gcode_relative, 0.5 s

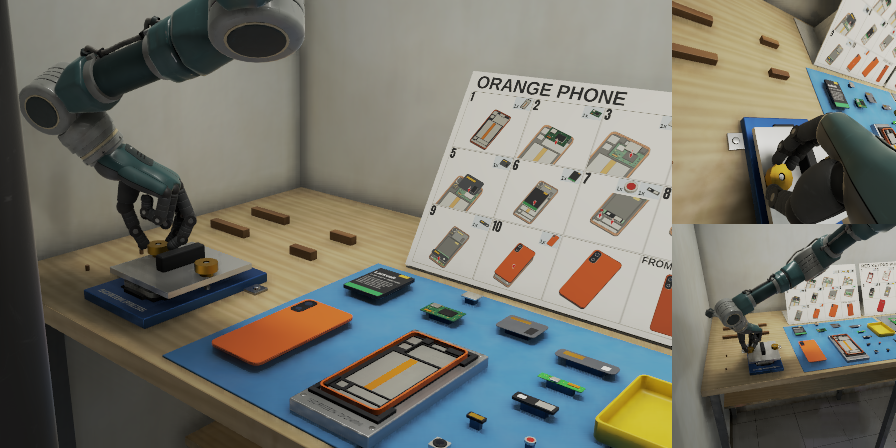R 472 -356 56, 0 0 -100, -43 -90 0, 21, tips 16 31 123, 24 66 125, 6 69 125, -10 43 56, -22 42 51. Base. Camera -471 23 409, 77 -55 -31, -58 -81 1

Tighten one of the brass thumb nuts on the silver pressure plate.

G91 G1 X-0.2 Y-0.2 Z1.6 A0.0 B0.0 C0.0 S30.2
M100 (thumb) -0.2 -8.2 0.8
M100 (index) 0.3 5.4 0.6
M100 (middle) 0.1 5.2 0.8
M100 (ring) 0.1 -0.7 1.1
